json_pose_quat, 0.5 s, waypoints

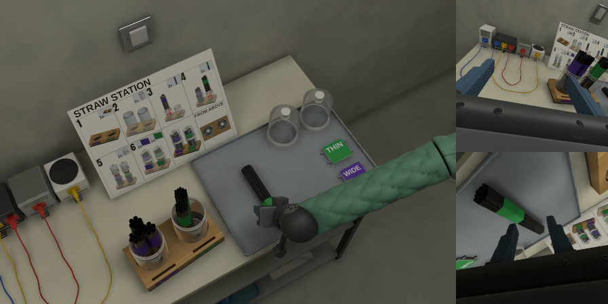R 769 -154 89, 59 -6 -81, 43 87 25, 45. L 656 419 244, 97 -19 -12, -19 -98 8, 110. Base. Camera 379 234 1407, 39 -27 -88, -59 -81 -2
{"right": {"position": [0.769, -0.154, 0.089], "rotation": [0.307, 0.251, 0.917, 0.053], "gripper": 0.045}, "left": {"position": [0.656, 0.419, 0.244], "rotation": [0.093, 0.748, -0.042, 0.655], "gripper": 0.110}, "base": [0.000, 0.000, 0.000]}

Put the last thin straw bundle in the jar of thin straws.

{"right": {"position": [0.765, -0.185, 0.067], "rotation": [0.283, 0.060, 0.957, -0.015]}, "left": {"rotation": [0.092, 0.748, -0.042, 0.656]}}
